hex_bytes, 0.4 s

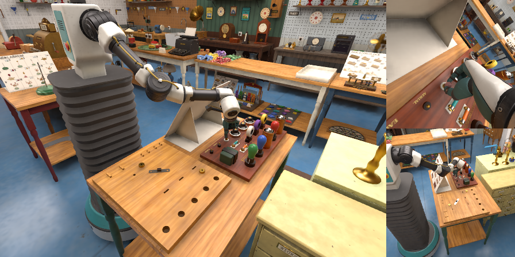R 186 559 875, 0 100 -6, 32 5 95, 4, tips 16 32 124, 16 59 126, 7 45 63, -10 43 56, -22 41 51. Base. Camera 597, 1 51 86, 100 -1 0

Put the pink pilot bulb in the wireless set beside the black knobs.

8008017E2800800800FFF800800800800800800800800800800800800800800800800800800
